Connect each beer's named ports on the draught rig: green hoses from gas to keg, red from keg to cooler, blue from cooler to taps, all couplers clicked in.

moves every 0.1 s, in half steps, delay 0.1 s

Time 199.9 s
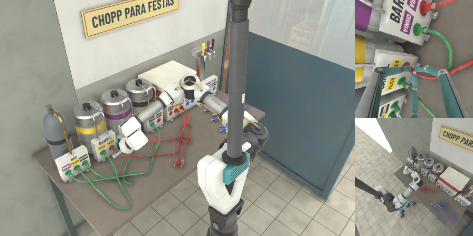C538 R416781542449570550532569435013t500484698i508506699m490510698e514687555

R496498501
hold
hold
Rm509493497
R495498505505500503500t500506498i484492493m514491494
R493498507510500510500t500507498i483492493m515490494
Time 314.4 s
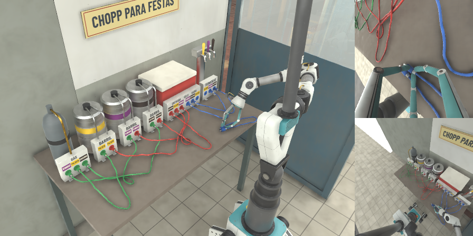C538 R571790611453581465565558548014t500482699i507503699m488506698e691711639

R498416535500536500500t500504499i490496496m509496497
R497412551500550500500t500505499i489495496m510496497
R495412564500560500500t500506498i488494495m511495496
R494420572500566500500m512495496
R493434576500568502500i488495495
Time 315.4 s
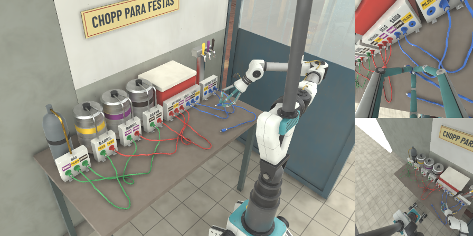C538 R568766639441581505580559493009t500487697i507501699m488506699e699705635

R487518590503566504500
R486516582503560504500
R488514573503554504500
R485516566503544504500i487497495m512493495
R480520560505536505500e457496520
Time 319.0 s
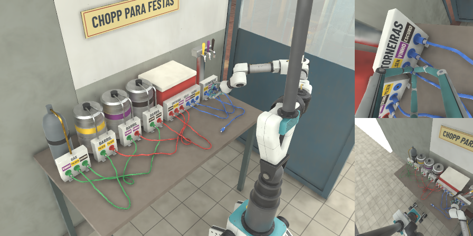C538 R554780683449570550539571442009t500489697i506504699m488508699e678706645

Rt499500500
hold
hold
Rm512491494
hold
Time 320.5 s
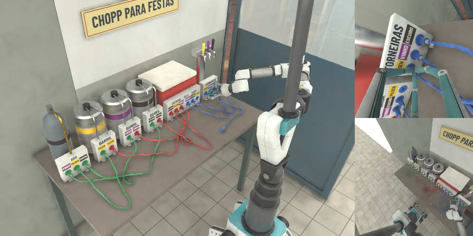C538 R552780685440556557525581447008t500493696i506507698m489511697e680710644

hold
hold
R495496505
R503500493m517485494
R510502488502502500500t500498501i489490495m511488496
R511502484497500496500t500490502i503499499m500497499
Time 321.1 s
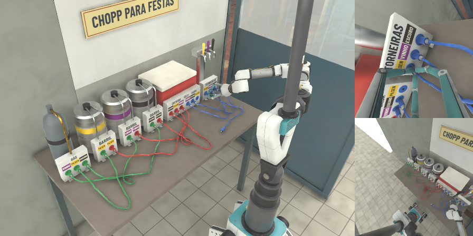C538 R552780685440556558525581448007t500494696i507506699m489510698e680710644

R510498488490500490500t500486503i512507501m492503501
R507494491485500484500t500487503i514510502m491505501
R505484495482502481500i511508502e489476506
R503472493483500483500t500498500i508505500m497502500e487474504
R508450488488498488500i506504500
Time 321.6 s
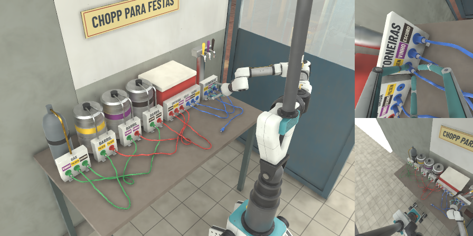C538 R554780683445563554530576443032t500477700i518511700m480511699e680709645

R513432482493494493500
R516432473497482492500i499499500
R516442465496470490500i497498500
R515456457496452487500i497498500
R515464449495440485500
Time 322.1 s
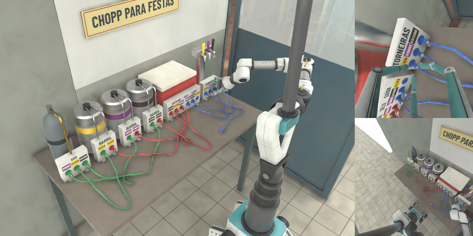C538 R557770679446570546540570441036t500477699i522513699m479512699e684704643

R517474436498430486500
R518482426500424488500
R520490415500420490500
R521496409502418489500
R522500405505418491500m501500500
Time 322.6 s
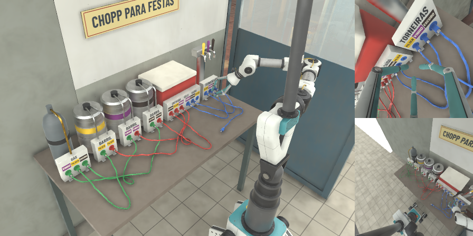C538 R560765664439577517570563466035t500477699i521512699m479512699e692705639

R520500403505418493500
R520502401505418493500
R518502402505418493500e487500508
R518502402507418495500e478496512
R518502402507418495500
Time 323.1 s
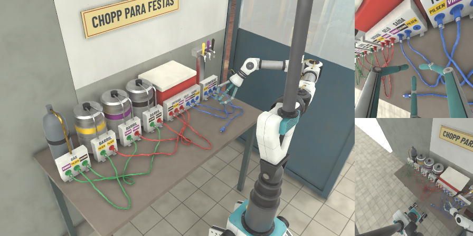C538 R564766643443581485580559512034t500477699i521512699m480512699e693706638

R516502404508422497500
R517508408508428497500
R514520416508436497500
R513536423506442497500
R510552431506452497500
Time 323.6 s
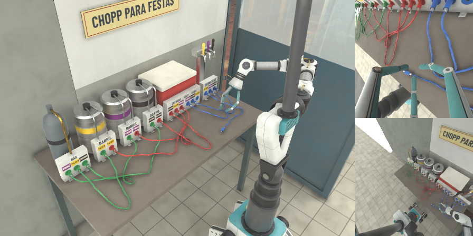C538 R568768623459584463564555554034t500477699i521512699m480512699e687706642

R510564437504460497500
R509562448504470499500
R507554458504476499500
R503534473
hold
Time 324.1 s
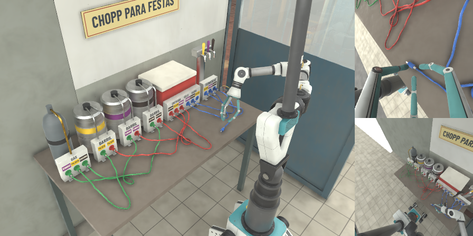C538 R571780611472585456547552571034t500477699i521512699m480512699e680709645

R501504494
hold
hold
hold
R491510485
R485524472
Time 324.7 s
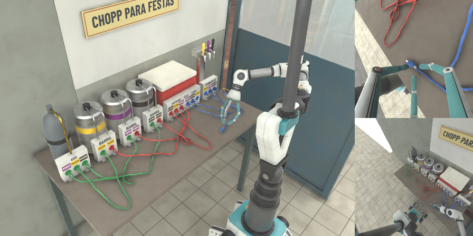C538 R572782609473586456545551573034t500477699i521512699m480512699e679709645

R484538468500498500500
R488544476
R494540487
R497534494
R499520496
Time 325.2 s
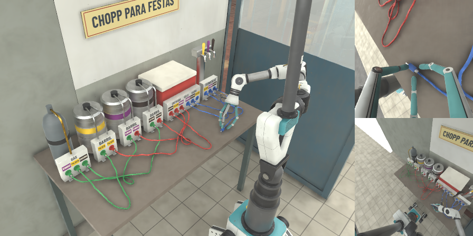C538 R569789605474586456544552573034t500477699i521512699m480512699e675712646

hold
R501510496t500504500i497500501m503500501
hold
Rt500499500i497501501m503501501
Ri496500501m504500501
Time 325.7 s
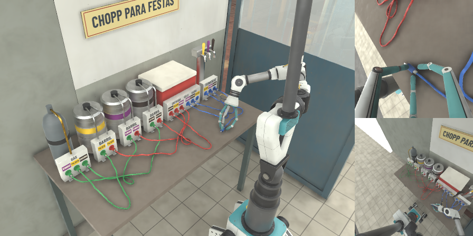C538 R569790605473586456544552573028t500478699i518508699m482508699e675712646

Ri496500501
Ri496501501m504501501
Ri496500501m504501501
Ri495500500m504500500
Ri495500500m504500500
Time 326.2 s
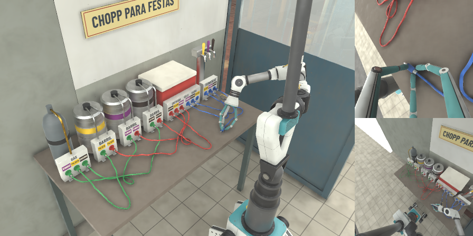C538 R569791605473586456544552573022t500476699i513505699m487505699e675713646

Rt500502500i497501500m503501500
Rt500507499i493498498m507498498
Rt500508498i492498497m508498497
Ri492497497m508498497
hold
Rt500506499m507497498
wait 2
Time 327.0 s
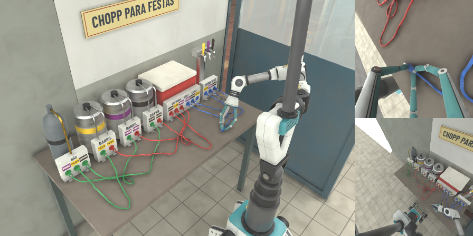C538 R569791605473585455544552573018t500476699i510504699m490505699e675713646

hold
R500478500502504498500e510484498
R497448505502510498500
R490424514502526500500i492497497
R486414523502540500500i490496496m509496496
R481412534500556500500i488496496m511496496
R479412542500564500500t500503499i487496495m513496495
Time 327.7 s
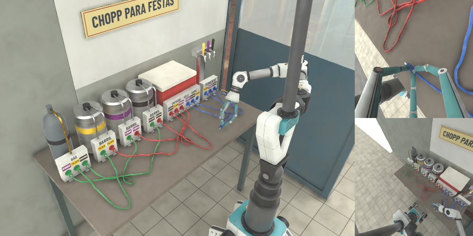C538 R568781608469586459552551568014t500481698i509503698m490504698e678709645

R476420547500570500500i487497495
R476434549500572502500
R474456551498572502500i487498495m513497495
R477476555499572504500i486498495m514497495
R477494557499572504500e509488494
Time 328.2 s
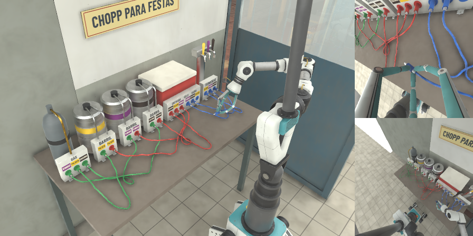C538 R562767619453586478577552536013t500482698i509503698m490503698e684704643

R478506559499572504500i486499496m514498496e502488498
R478512559501572506500
R475514557501572506500
R475514557501574506500t500501500m514497495
R473514557501572504500i485498495
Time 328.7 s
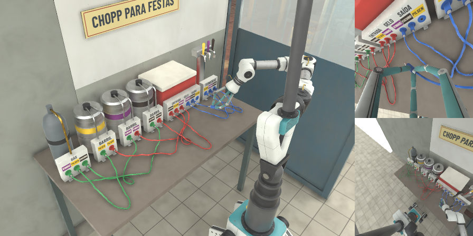C538 R557768633445584504584555495012t500483697i509504699m490504699e684702643

R475514555501570504500m515497495
R475514553503564504500i485499495e445490520
R474514549505558505500m514498495e447492519
R472518549505548507500t500500501i486499495e448496515
R468524548508538509500i486499495
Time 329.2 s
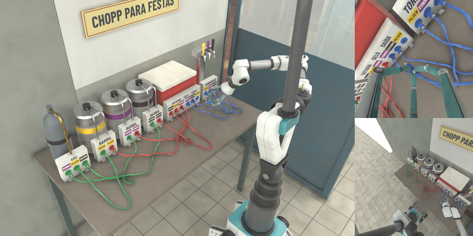C538 R552771647451582529570557458013t500483698i509504699m490505699e673700647

R464530549510528510500
R461536547512520512500i485499495
R461536547513514514500t500500499
R466532540510510512500m514499495
R473524533510508510500i486499495
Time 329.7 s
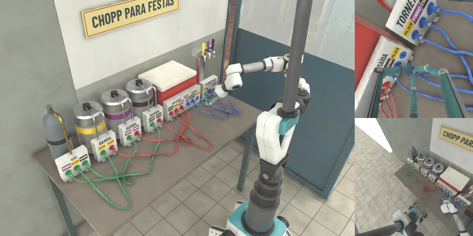C538 R545777658452576544556565449013t500482698i509504699m490505699e663702649

R481514520t500504499i489495496m511495496
hold
hold
hold
hold
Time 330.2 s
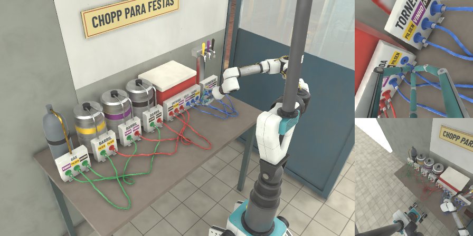C538 R541780663451572549551570450011t500484697i509503699m490504698e660705650

hold
Rm512497496
Ri488497496
hold
Ri488498496
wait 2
R501498504
R502498510
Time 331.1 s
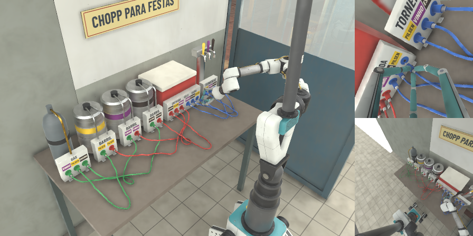C538 R541780663451572549551570450011t500484697i509503699m490504698e660705650

R498500513i487498495
R495502509
R491502506t500501499m513498495
R490502504
R491500506e494496501
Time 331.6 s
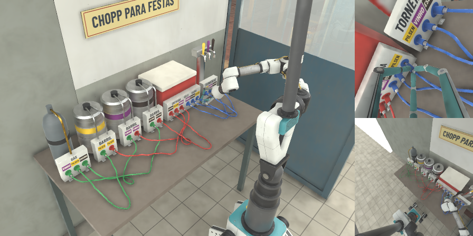C538 R540780666451572549551570450011t500484697i509503698m490504698e660705650

R491498506t500501500
R490496504496504503500m513497496
R492496501495506505500
R492496501493510507500
R490496502493510507500i486498495m512497496
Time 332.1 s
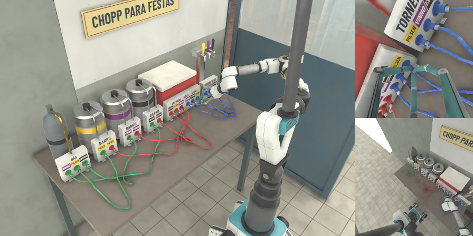C538 R539780667450572548549569447011t500485697i509504698m490505698e659705650

R492496501495508505500i487498496m512496496
Rt500501500i489495496m510493496
R496498501498502502500
hold
Rm511494496
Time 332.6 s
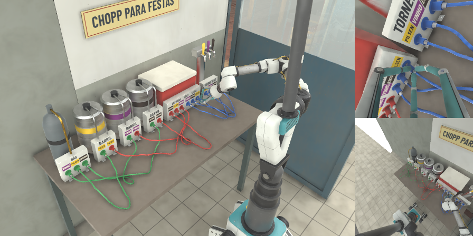C538 R538780667451573548545569443012t500485697i509504698m490506698e658705650

hold
R494498503505500505500t500504499i484492494m515491494
R493498505512500510500t500505498i483492493m516490493
R491498506519500517500t500505498
R489498508522500521500i482493493m517492493
